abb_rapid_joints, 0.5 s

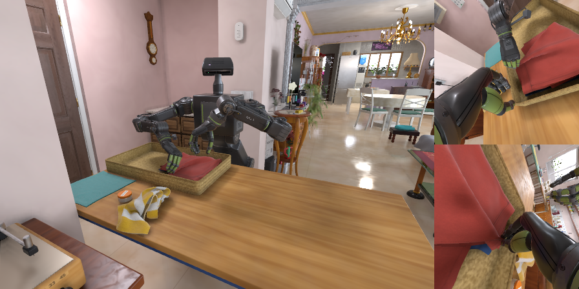R joints 71 35 -77 105 70 -53 -29, 496 -19 862, 41 0 -91, 0 100 0, 0, tips 13 39 125, 20 52 126, 3 50 126, -13 47 122, -28 49 109. L joints 76 44 -54 95 98 -83 -34, 496 158 989, 8 2 -100, -18 98 1, 28, tips 15 -25 124, 21 -69 125, 4 -68 126, -13 -69 122, -27 -71 109. Torso joints 349. Base. Camera 1241 603 1295, -85 -43 -31, -45 89 -1
T_ROB_R: MoveAbsJ [70.8,35.1,-76.5,105.2,69.8,-53.1,-28.9], vmax, fine, tool0;
T_ROB_R: g_MoveTo 0.0;
T_ROB_R: Set_thumb [13.0,39.3,124.9];
T_ROB_R: Set_index [20.2,51.9,126.0];
T_ROB_R: Set_middle [2.9,50.3,125.6];
T_ROB_R: Set_ring [-12.7,46.6,122.0];
T_ROB_R: Set_little [-27.7,49.3,109.4];
T_ROB_L: MoveAbsJ [75.8,44.5,-54.0,94.6,97.9,-83.4,-33.6], vmax, fine, tool0;
T_ROB_L: g_MoveTo 28.5;
T_ROB_L: Set_thumb [15.1,-24.9,124.3];
T_ROB_L: Set_index [21.1,-68.8,125.2];
T_ROB_L: Set_middle [3.8,-68.0,125.6];
T_ROB_L: Set_ring [-12.6,-68.5,121.8];
T_ROB_L: Set_little [-27.3,-70.9,109.3];
Set_torso [348.7];
Set_base [0.0,0.0,0.0];

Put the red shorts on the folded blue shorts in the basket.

T_ROB_R: MoveAbsJ [70.4,36.0,-76.4,105.3,70.3,-52.7,-29.9], vmax, fine, tool0;
T_ROB_R: g_MoveTo 29.9;
T_ROB_R: Set_thumb [15.0,21.2,124.5];
T_ROB_R: Set_index [20.6,71.2,125.8];
T_ROB_R: Set_middle [4.1,68.9,125.4];
T_ROB_R: Set_ring [-13.6,70.2,122.5];
T_ROB_R: Set_little [-28.3,73.5,109.5];
T_ROB_L: MoveAbsJ [75.8,44.5,-53.9,94.6,97.9,-83.4,-33.7], vmax, fine, tool0;
T_ROB_L: g_MoveTo 28.4;
T_ROB_L: Set_thumb [14.4,-24.2,124.5];
T_ROB_L: Set_index [21.2,-68.8,125.2];
T_ROB_L: Set_middle [3.8,-67.9,125.7];
T_ROB_L: Set_ring [-12.1,-67.7,121.7];
T_ROB_L: Set_little [-27.6,-70.4,108.9];
Set_base [-0.1,0.0,0.0];
